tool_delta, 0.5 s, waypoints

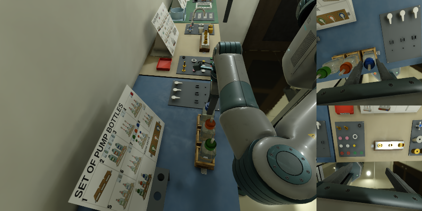R 412 386 1045, 0 100 0, 36 0 93, 128. L 196 522 415, 0 100 -1, 27 1 96, 52. Base. Camera 662, -5 77 64, 100 7 0

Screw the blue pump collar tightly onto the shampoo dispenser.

L500500499500500369500 B500500500
